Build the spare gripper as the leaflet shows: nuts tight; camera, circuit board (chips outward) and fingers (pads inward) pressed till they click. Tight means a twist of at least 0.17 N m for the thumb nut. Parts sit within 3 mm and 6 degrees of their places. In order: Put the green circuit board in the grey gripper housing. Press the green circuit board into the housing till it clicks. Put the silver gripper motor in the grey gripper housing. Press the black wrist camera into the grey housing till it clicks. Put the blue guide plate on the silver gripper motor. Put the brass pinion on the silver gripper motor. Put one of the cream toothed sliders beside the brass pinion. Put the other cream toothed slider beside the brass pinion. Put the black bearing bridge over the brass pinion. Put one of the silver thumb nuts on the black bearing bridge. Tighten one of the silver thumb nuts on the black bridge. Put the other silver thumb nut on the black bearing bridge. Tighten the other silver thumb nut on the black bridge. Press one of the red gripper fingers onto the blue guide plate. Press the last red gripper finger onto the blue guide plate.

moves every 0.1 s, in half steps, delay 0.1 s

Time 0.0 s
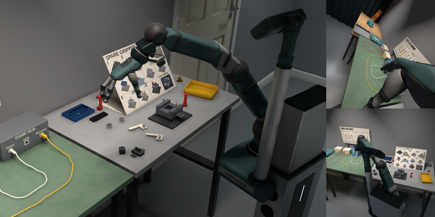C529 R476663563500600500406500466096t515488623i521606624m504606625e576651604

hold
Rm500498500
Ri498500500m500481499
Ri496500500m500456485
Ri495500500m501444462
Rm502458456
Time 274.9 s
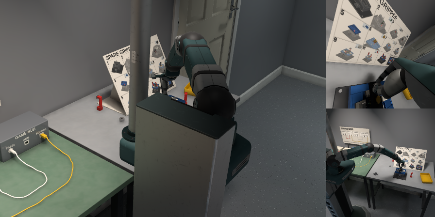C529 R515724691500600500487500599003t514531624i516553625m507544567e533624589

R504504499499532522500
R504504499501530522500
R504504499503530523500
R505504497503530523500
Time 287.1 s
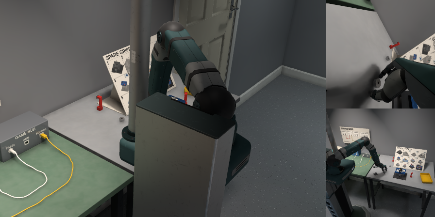C529 R493747643523595522431500572025t515519624i515574625m507544574e515614583

hold
R500500500t500505500i500496500
hold
Rt500505500i500496500
Rt500504500i500496500
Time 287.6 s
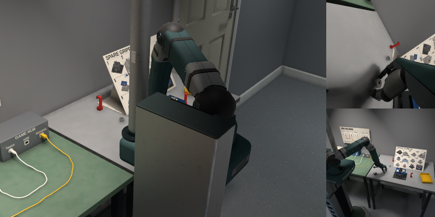C529 R493748643523595522431500572021t515522624i515572625m507544574e515615583

Rt500504500i500496500
Rt500504500i500496500
Rt500504500i500496500
Rt500504500i500496500
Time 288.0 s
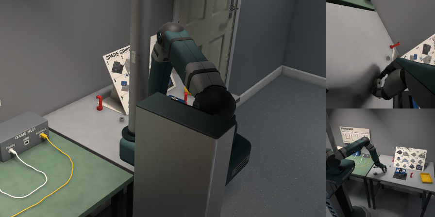C529 R493748643523595522431500572014t515527624i515568625m507544574e515615583

Rt500504500i500496500
Rt500504500i500501500
Rt500503499i500497499
Rt501507498i501493498m500500498
Rt501510497i502487497m500500497
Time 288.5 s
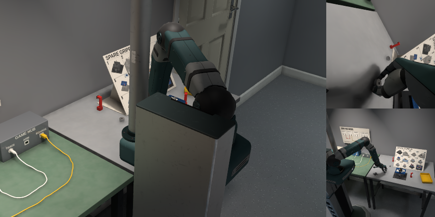C529 R493748643523595522431500572010t515530625i515566625m507544574e515615583

Rt501510497m500500497
Rt501511497m500500497
Rm500500497
R500498500m500500497
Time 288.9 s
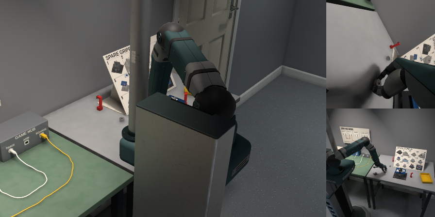C529 R493748643523595522431500572008t515531624i516564625m507544570e515615583

R500488500m500500497
R500476500
R500468500m500500497
R500468500
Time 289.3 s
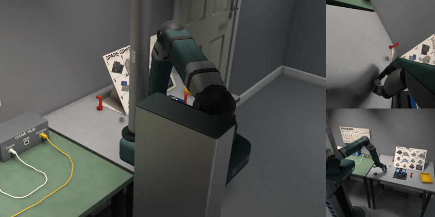C529 R493746643523595522431500572008t515531624i516564625m507544567e515613582

R500480500m500500497
hold
hold
hold
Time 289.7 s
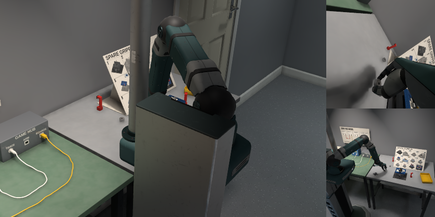C529 R493741643523595522431500572008t515531624i516564625m507544563e516609581

hold
R505472507502502500500
R509444518
R518428541502506500500
R529428563500510500500
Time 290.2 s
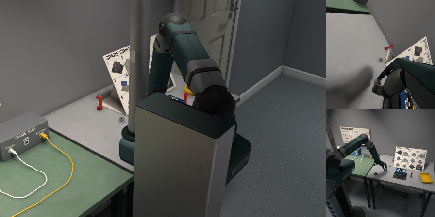C529 R494736645523594523431499572008t515531624i516564625m507544563e517605580

R535428578500510500500
R538432583502510500500
R542442585502510500500
R545454590502512500500
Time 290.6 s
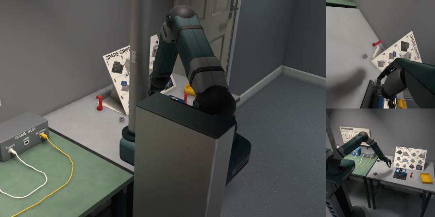C529 R500721660525594522436499577008t515531624i516564625m507544563e523599579

R546472596502510500500
R544488598502510500500
R541500591502510500500
R535508576502508500500
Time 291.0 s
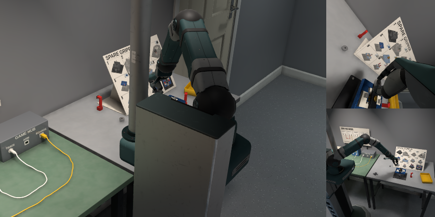C529 R509715679526594520442498582008t515531624i516564625m507544563e528605583

R525522548
R512530524
R505522509
R502508502502500500500
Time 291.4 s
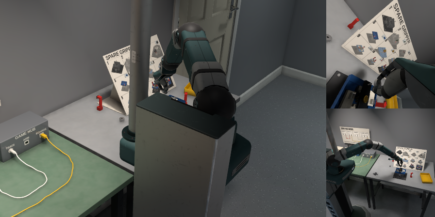C529 R514719691527594520446498584008t515531624i516564625m507544563e530616588

R500502498502500500500
R500500498
hold
hold
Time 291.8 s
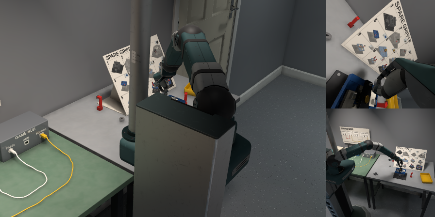C529 R514720691527594521446497584008t515531624i516564625m507544563e531617588

hold
R500508498
R500514500
R500518500t502511497m500501499
R500516500
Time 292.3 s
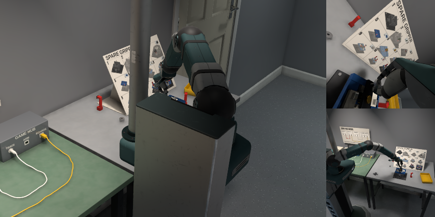C529 R514722691527594521446497584008t515531624i516564625m507544563e530619588

R500510500
hold
hold
R500504498
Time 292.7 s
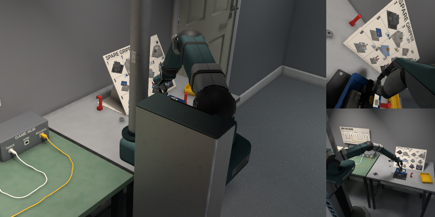C529 R514724691527594521446497584009t516531624i516564625m507545562e530621589

R500508500498502502500
R502506502493512509500
R502502502485520516500
R504502503485526520500
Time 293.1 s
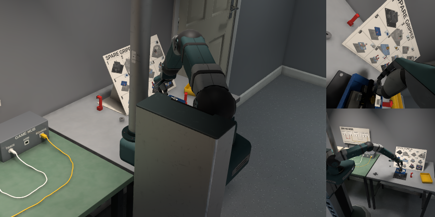C529 R514724691524596516450498587009t515531624i516564625m507545562e531622589

R504502503489530521500
R504500503490530523500
R504502503493532521500
R506502501495532521500
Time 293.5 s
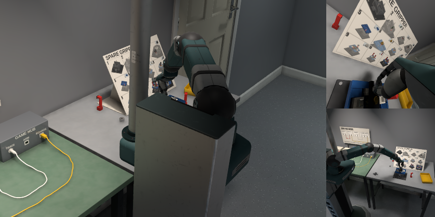C529 R514724691511599504470500595009t515531624i516564625m507545562e532624589

R506502501495532521500
R506502501497532522500
R506502499497532522500
R506502499499532522500
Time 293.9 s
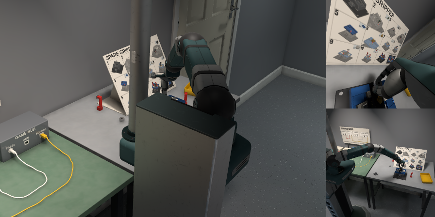C529 R515725692498600500489500599009t515531624i516564625m507545562e533625590

R504502499501532522500
R505502497503532523500
R505502497503530523500
R505504497505530523500
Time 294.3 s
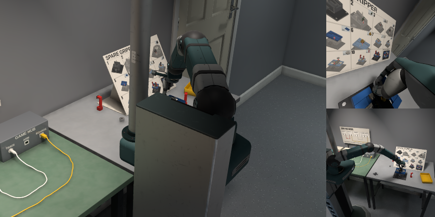C529 R515725691479598503515500599009t515531624i516564625m507545562e534623589

R505504497506530525500
R505504495506528525500
R505504495509526524500
R505504495510526526500
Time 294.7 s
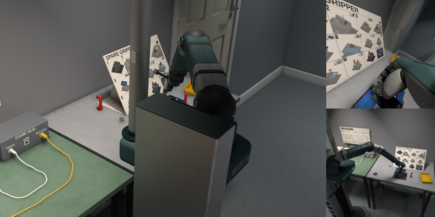C529 R515725691464592513535500594009t515531624i516564625m507545562e535621589

R505504495512526526500
R505504495512524526500t503511497
R505504495514522526500
R503506494516520527500
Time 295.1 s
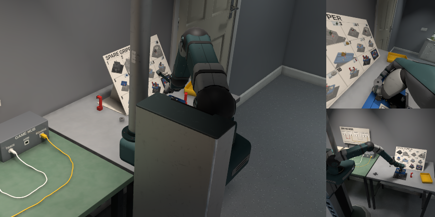C529 R515725691451583528551501586009t516531624i516564625m507545562e535620589

R503504494516518525500
R503504496512512516500
hold
R500500498
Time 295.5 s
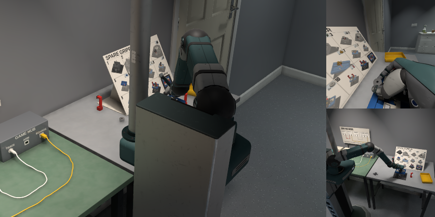C529 R516725691444572542560500580009t517531624i516564625m507545562e535621589

hold
Rt501508498i501491497
Rt500503499i500497499
Rt500499500i500501500
Rt500497500i500503500
Rt500495500i500505500
Rt499492500i500506500m500499505
Rt499494500m500499506
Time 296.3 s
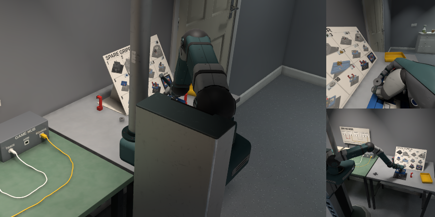C529 R516725691444572541560501580013t517528624i516568625m507545562e535621589

Ri499502500m499500507
R500498500498498498500t499499500m499500506
R500496502492492489500m500500505
R498494502487486480500m500500502
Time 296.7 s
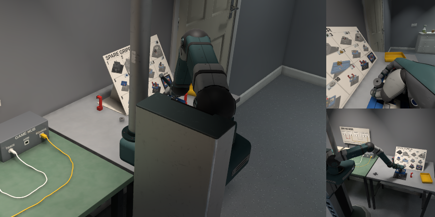C529 R516725691444572541560501580021t516522624i515572626m506544570e535621589

R497494504484482475500m500500502
R498498502484478475500m500500502
R497496504486478474500
R497496504488476474500
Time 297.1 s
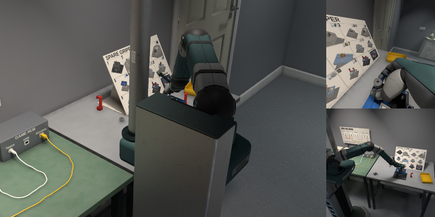C529 R515725691453584526549500587021t515522624i515572625m506544573e535619589

R497496504490474474500
R497498504490474476500
R495498503491474476500
R495498503493472477500
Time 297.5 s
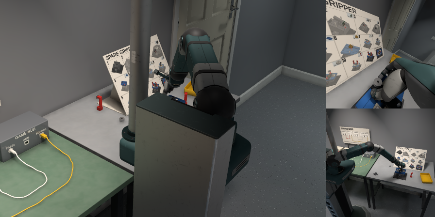C529 R515725691466593512533500594021t515522624i515572625m506544574e535620589

R496498501496470475500
R496498501495470477500
R496498501497470477500
R496498501499470478500
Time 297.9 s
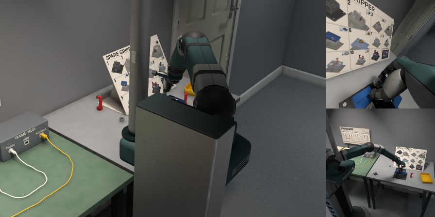C529 R515725691481598502512500599021t515522624i515572625m506544574e534622589

R496500501499470478500
R496500499501470478500
R496500499503470478500
R496498499503470478500
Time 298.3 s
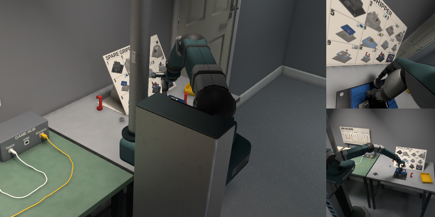C529 R515725691497600500490500600021t515522624i515572625m506544574e533624590

R496498499503470478500
R496500499505468479500
R494500497507470479500
R495500495509470479500
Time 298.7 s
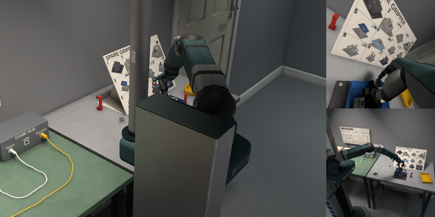C529 R515725691513599504468500595021t515522624i515572625m506544574e532624589

R497500495511470479500
R496500497512470477500
R497502495514472478500
R499502496515472480500
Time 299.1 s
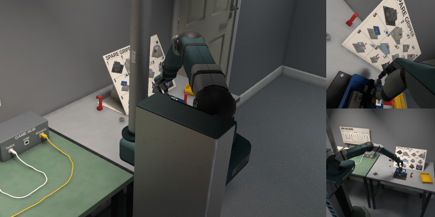C529 R514725691526595516448500586021t515522624i515572625m506544574e531622589

R499502496517474480500
R499500496515476480500
R499502496510484487500
hold
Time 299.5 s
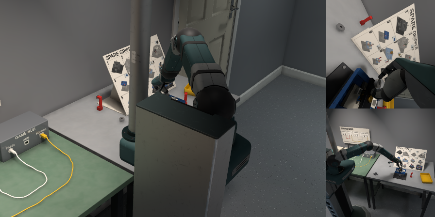C529 R514725691535588532433499574021t515522624i515572625m506544574e530620588

hold
Rt500505500i500495500
R500500500500500500500
Ri500494500
